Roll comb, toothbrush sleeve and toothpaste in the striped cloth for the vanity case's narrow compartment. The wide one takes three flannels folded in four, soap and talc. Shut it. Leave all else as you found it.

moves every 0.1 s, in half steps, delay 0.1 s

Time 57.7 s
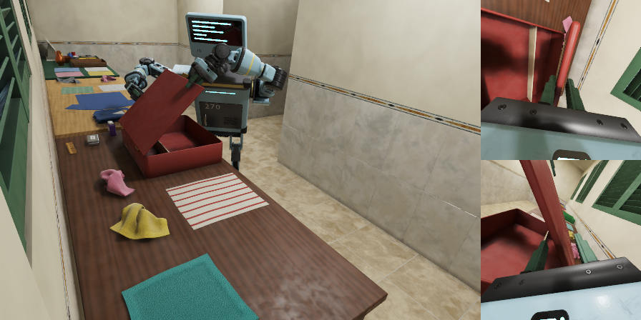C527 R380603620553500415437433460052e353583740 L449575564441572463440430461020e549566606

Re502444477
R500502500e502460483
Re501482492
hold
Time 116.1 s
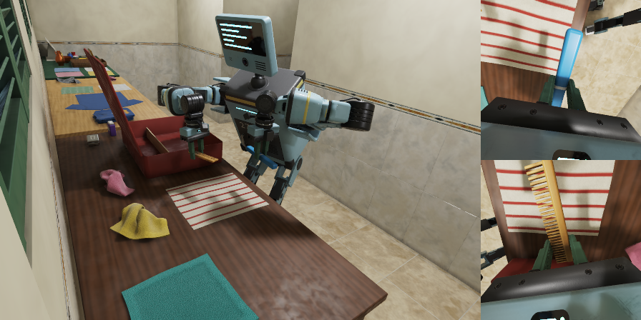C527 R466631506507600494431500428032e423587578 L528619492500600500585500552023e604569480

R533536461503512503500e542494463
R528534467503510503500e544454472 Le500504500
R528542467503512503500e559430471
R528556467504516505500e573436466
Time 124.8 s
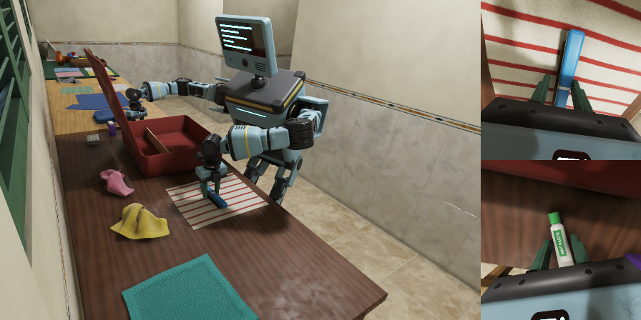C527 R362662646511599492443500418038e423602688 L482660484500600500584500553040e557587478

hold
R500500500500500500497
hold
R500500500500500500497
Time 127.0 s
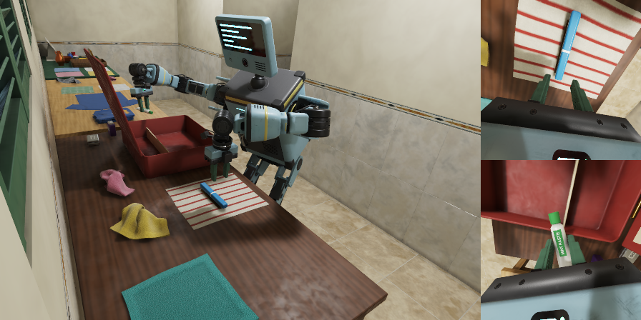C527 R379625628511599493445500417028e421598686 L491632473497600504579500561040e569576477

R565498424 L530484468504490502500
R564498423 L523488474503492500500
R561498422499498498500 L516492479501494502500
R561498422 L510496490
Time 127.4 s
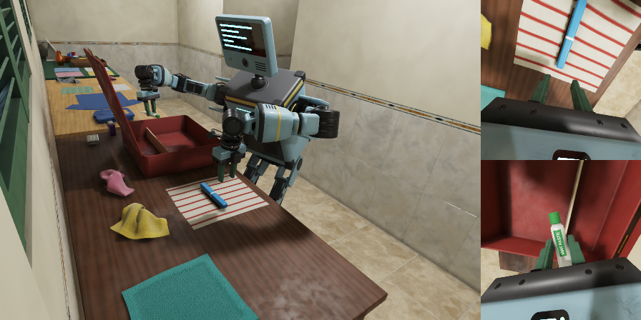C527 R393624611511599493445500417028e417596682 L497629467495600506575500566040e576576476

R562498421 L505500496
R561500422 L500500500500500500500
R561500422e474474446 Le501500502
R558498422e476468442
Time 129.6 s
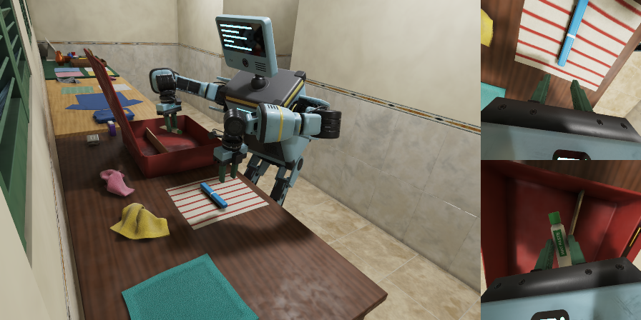C527 R429624562512599493445500416028e405581640 L498629465494600506575500567040e578576475

B501521485
B501524482
B501527480
B501530478
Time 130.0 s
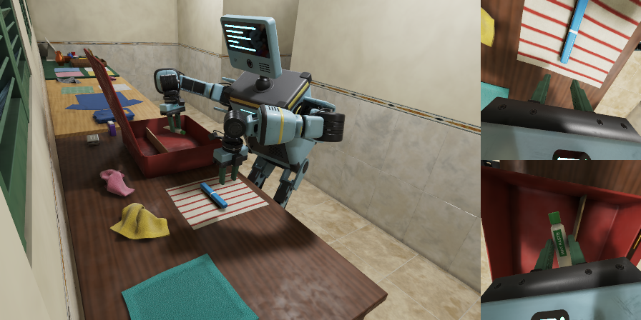C527 R434624562511599492442500419028e413581640 L498629462494600507578500563040e578576468

B502533476
B502535475
B502536474
B502537473
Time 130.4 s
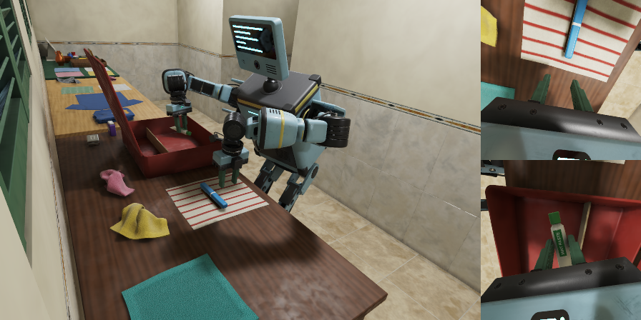C527 R442624560511599491436500423028e426581640 L498629456495600507582500557040e579576456

B502538472
B502537472
B502537473
B502536474
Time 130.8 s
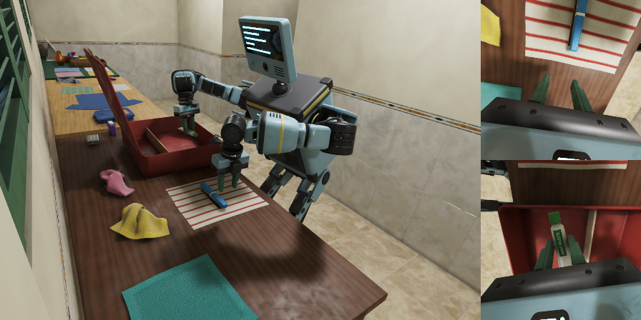C527 R450624558510599490430500429028e441581640 L498629450495600508586500550040e578576444

B502535475
B501533476
B501530478
B501527480
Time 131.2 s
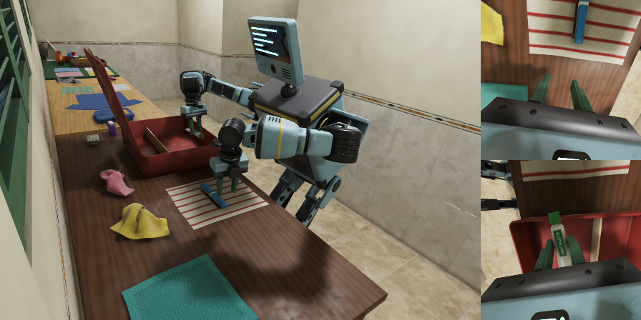C527 R458624556509599490424500435028e455581637 L498629444496600508590500544040e577576431

B501524482
B501520485
B501516488
B501513491
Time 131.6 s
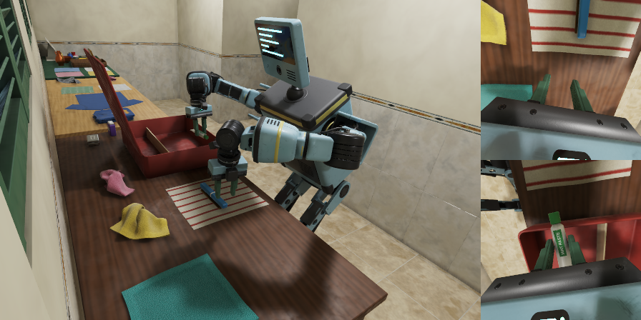C527 R464624554509599489421500439028e465581636 L497629440496600508592500538040e575576423

B500509494
hold
hold
hold
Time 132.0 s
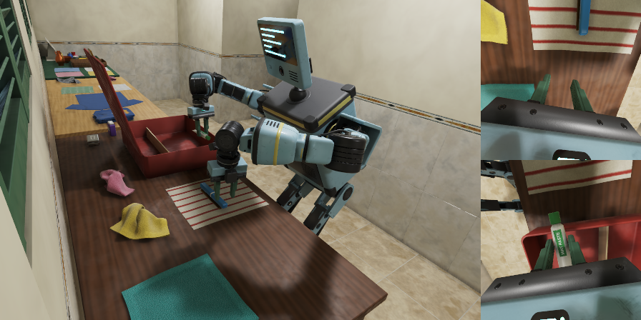C527 R466623552508599489420500440028e469581634 L497629438497600508593500537040e574576420

hold
hold
hold
hold
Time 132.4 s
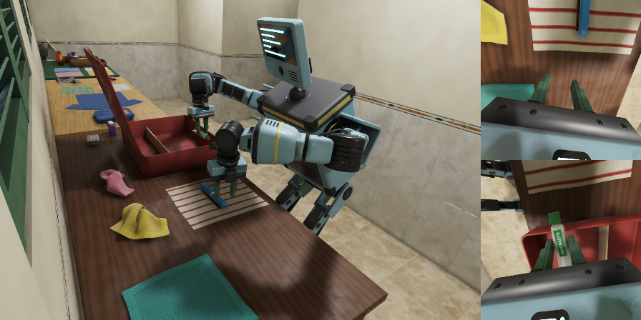C527 R465624553509599489420500440028e469581635 L497629438497600508593500537040e574576420

R507500484
R517500463500502500500
R524502444
R527504435500502500500
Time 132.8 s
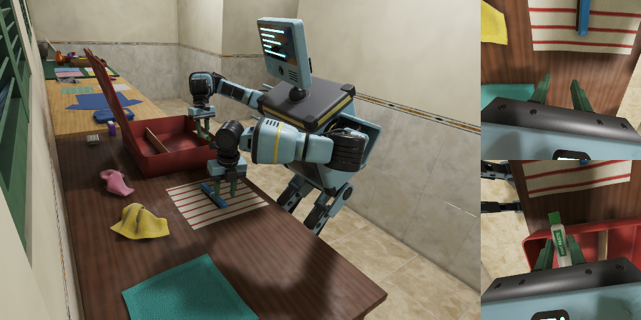C527 R467624549508599489419500441028e467580631 L497629439497600508593500537040e574576420

R530508432500502500500
R530508432500502500500
R530510432500504500500e490486431
R530510432e493488431
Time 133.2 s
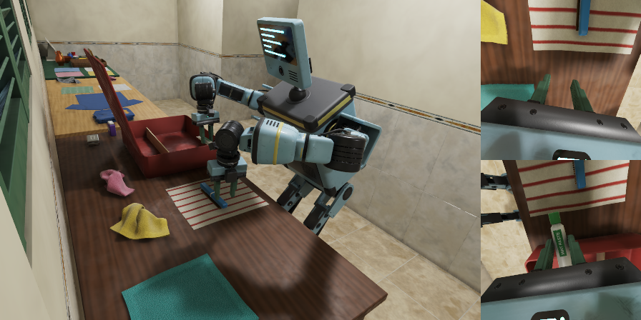C527 R473625534508599489419500442028e463578617 L497629438497600508593500537040e574576420

R530512432497502500500e496492431
R530514432497502500500
R528518433
R528522433500502500500
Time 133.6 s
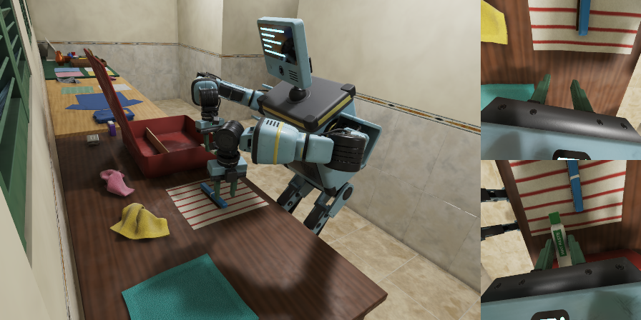C527 R479628519508599488417500444028e462576601 L497628438497600508593500537040e574576420

R530524435500502500500
R531528436500502500500
R528532439
R526538440499502498500
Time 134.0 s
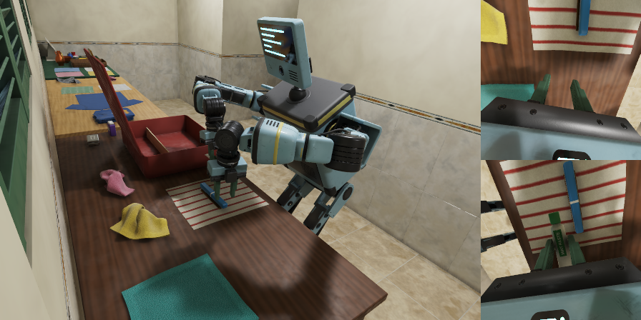C527 R485633505507599489417500445028e463577586 L497629438497600508593500537040e574576420

R524544447499504498500
R522548451
R515558462e510524458
R511566473e507526471
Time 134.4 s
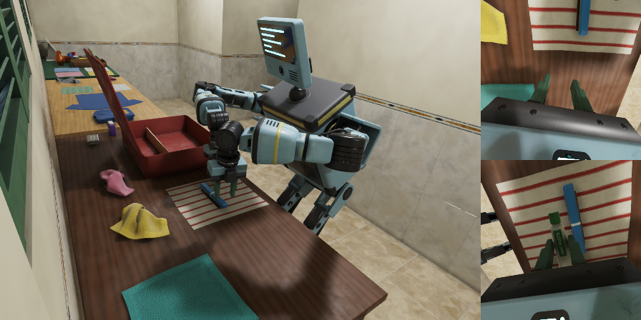C527 R490642493508599489415501447028e465582573 L497629438497600508593500537040e574576420

R506564485
R504558492
R500550497
R501538502
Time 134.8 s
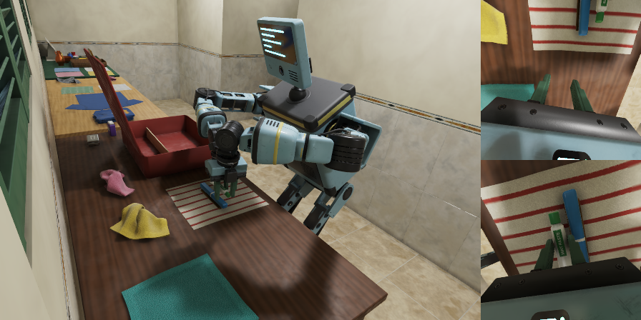C527 R492656488508599488415500447028e466588568 L497629438497600508593500537040e574576420

R501542504
hold
hold
hold
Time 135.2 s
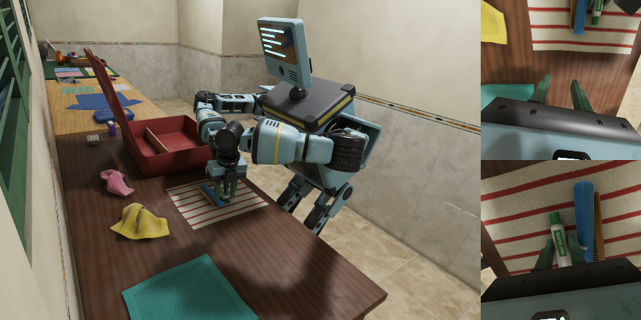C527 R491662488507599488415500447028e466591567 L496629438497600508593500537040e574576420

hold
hold
hold
R505498503
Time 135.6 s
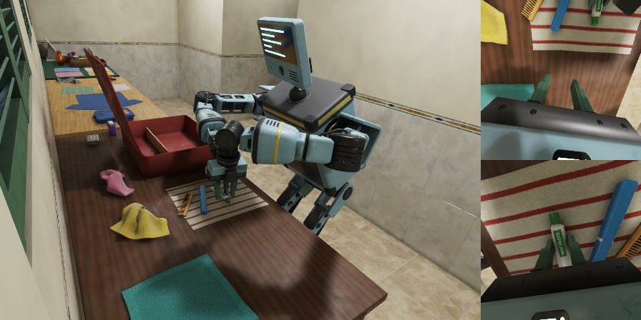C527 R492661488508599488415500447028e466591567 L497629438497600508593500537040e574576420

R511498507
R512500508
R509500508
R505500503
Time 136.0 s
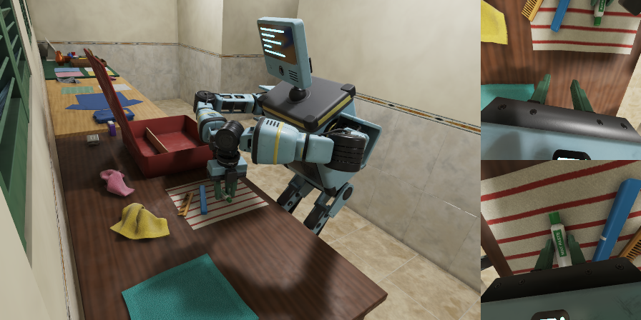C527 R493661490508599488416500447028e466591567 L497629438497600508593500537040e574576420

hold
hold
hold
R501500502500500500520
hold
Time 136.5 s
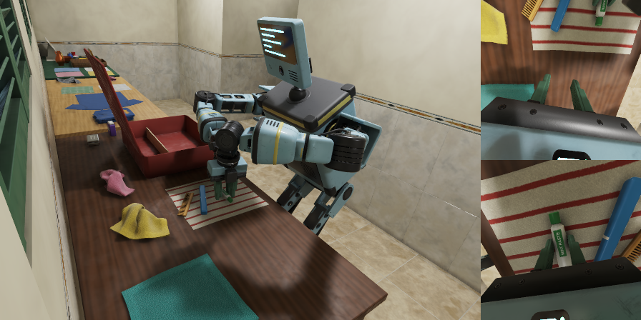C527 R494661490508599488415500447028e466591568 L497629438497600508593500537040e574576420

R500500500
hold
hold
hold
R498478501 L500500500500500500505
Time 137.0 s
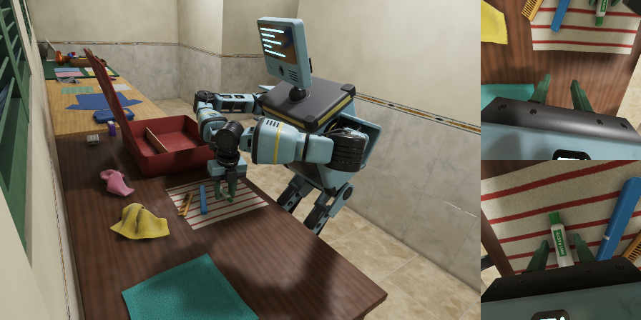C527 R494661490508599488415500447048e466591568 L497629438497600508593500537040e574576420

R497454503499500498500
R494432505496500498500
R488422510493500498500
R477426516483498501500
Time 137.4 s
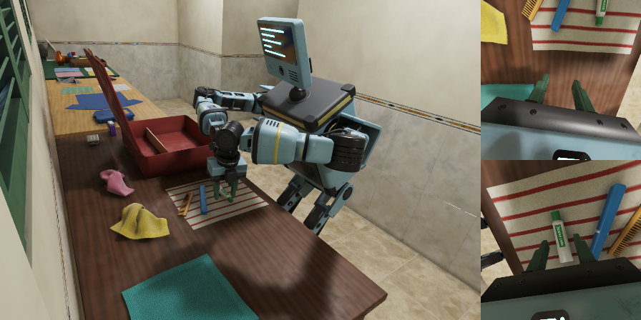C527 R493650491509599486415500447048e465587570 L497629438497600508593500537045e574576420

R467436519474498506500
R462448520469498507500
R461460519467496506500
R460466517467494506500e489502581
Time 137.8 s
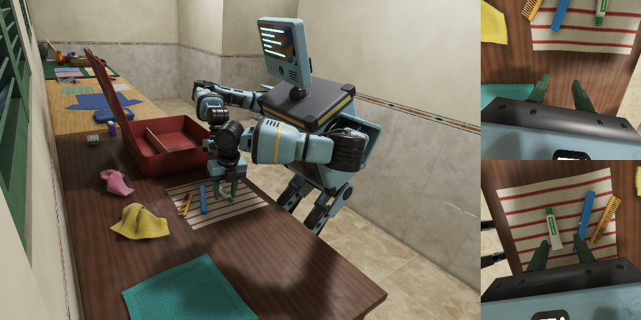C527 R486637495505594467417486446048e462582584 L497629438497600508593500537045e575576420

R460470520468494508500 L497500503
R460470520468494508500 L490502516500502500500
R458472521467494506500 L481504534499504498500
R455472524467494506500 L471508550497506500500
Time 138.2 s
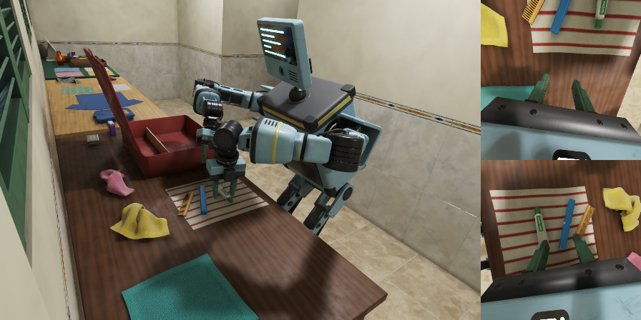C527 R478630499502584445421468448048e460584603 L495629441497600508593500536045e573576421

R452472526467492506500 L462512561497508500500
R448468524467490506500 L462516564496508498500
R446470526468488505500 L462520564496508498500
R443472525470486504500 L464522563497508500500
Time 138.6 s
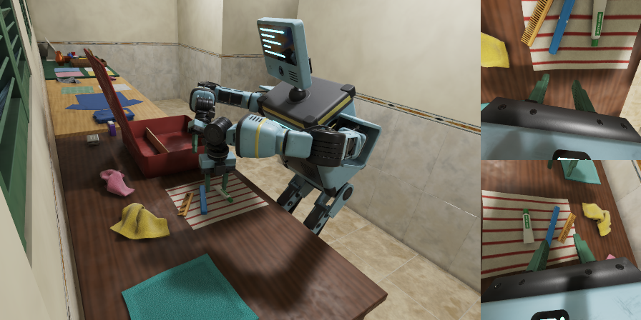C527 R467624505502567426426451453048e462590620 L488632454498600506595500531045e564576426

R442476527469486507500 L464524563497508500500
R445478524472488507500 L465528562496510498500
R449482523475488507500 L467532561496510498500
R458486518481490505500 L470534552497508500500e457510540
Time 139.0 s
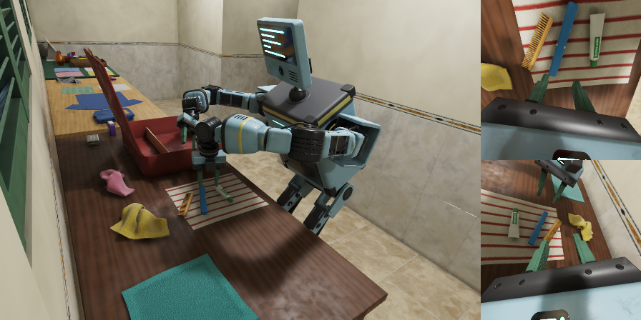C527 R455619511508551414433439458048e466597632 L480637468500600503597500524045e553578435

R469490512485492504500 L474534544496508501500
R484494505491494502500 L479528535496508501500
L486522527
L493510513500502500500
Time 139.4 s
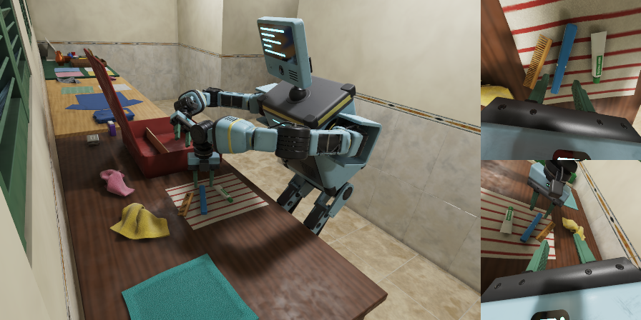C527 R450617513512543410437433460048e468602635 L475644477500600500598500518045e545581443

hold
L500500500
hold
L500502500500500500497
L500512500500500500496
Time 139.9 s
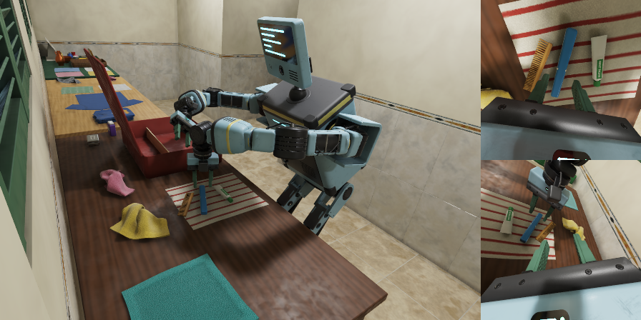C527 R450617513512543410437433460048e468602635 L474645478500600500598500518045e543581444

L500524503
L500536503500502500500
L500544503
L500548503500502500500
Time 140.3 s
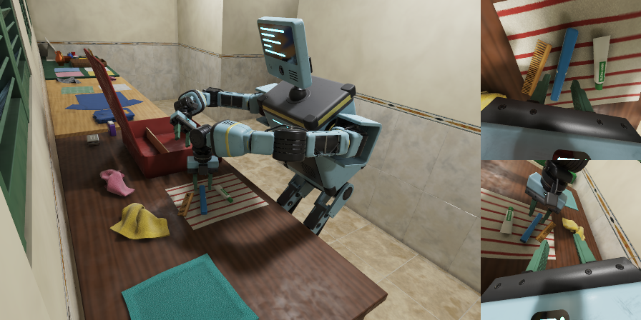C527 R450617513512543410437433460048e468602635 L474650479500600500598500517041e543584445

L499546506500502500500
L498536504498502501500
L501524502
L501512502
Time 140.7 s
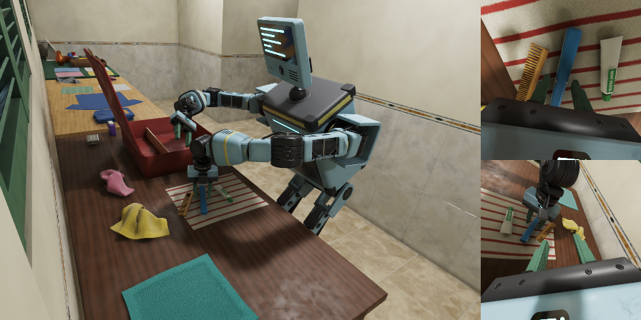C527 R450617513512543410437433460048e468602635 L474659479500600500599500516041e542589445

hold
hold
hold
L500500500500500500497
hold
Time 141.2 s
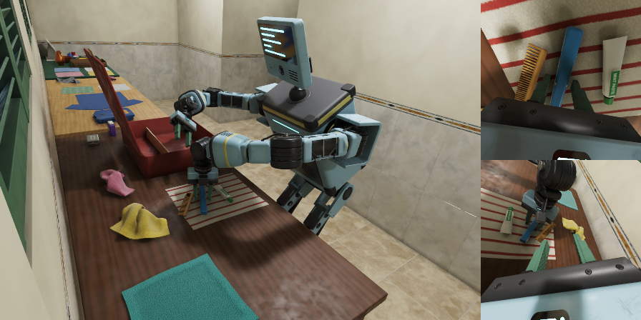C527 R450617513512543410437433460048e468602635 L474661480500600499599500516041e542590445

hold
L500500500500500500497
hold
L500500500500500500497
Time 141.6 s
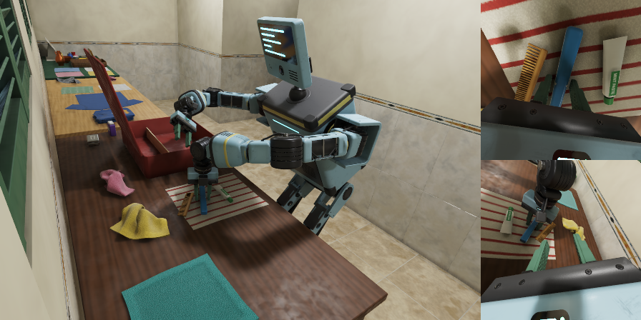C527 R450617513512543410437433460048e468602635 L474661480500600499599500516035e542590445

hold
L500500500500500500497
hold
L500500500500500500497
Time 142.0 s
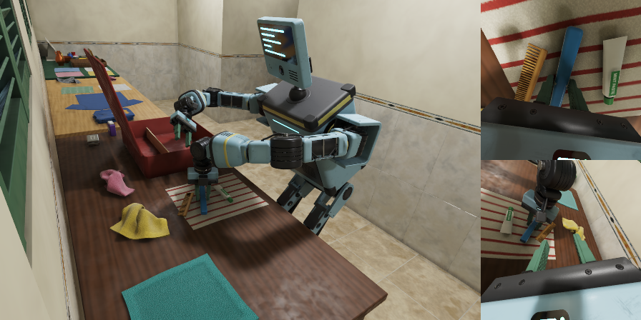C527 R450617513512543410437433460048e468602635 L474661480500600499599500516029e542590445

hold
L500500500500500500497
hold
L500500500500500500497
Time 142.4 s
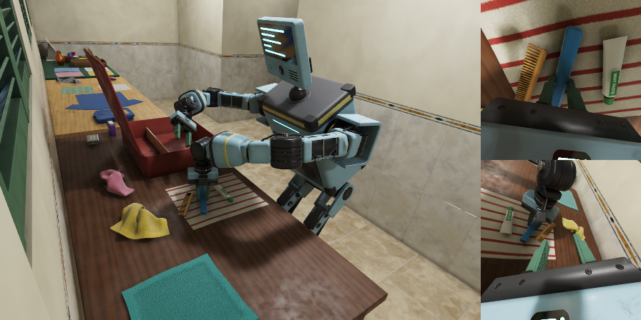C527 R450617513512543410437433460048e468602635 L474661480500600499599500516024e542590445

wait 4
L500478497
L503456495500498500500
L508436491500494500500
L516432482502490499500
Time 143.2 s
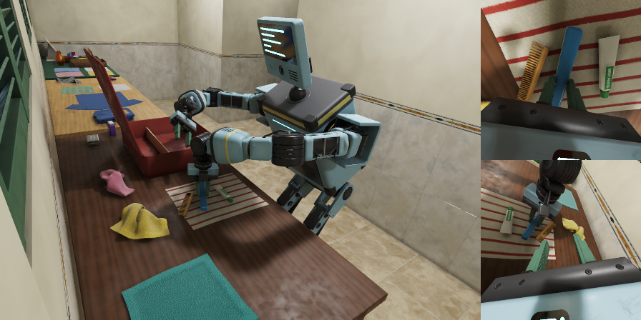C527 R450617513512543410437433460048e468602635 L475655479500600499599500517024e542587445

L529438469502484499500
L543454455500480500500
L551470448500480500500
L554478443500482500500e559476452
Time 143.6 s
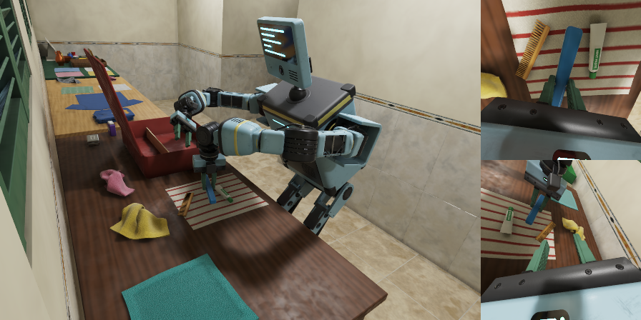C527 R450617513512543410437433460048e468602635 L482643471499600500596501529024e549580438

L557484443500482497500
L557488443500482497500
L557492443500484500500
L557494443500484500500
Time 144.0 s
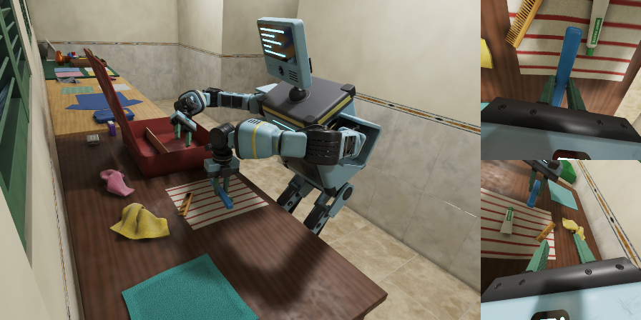C527 R450617513512543410437433460048e468602635 L494639458500600500591500542024e562576428

L552496447500484500500
L546498452499486498500
L537500463499490498500
L527500473502494499500
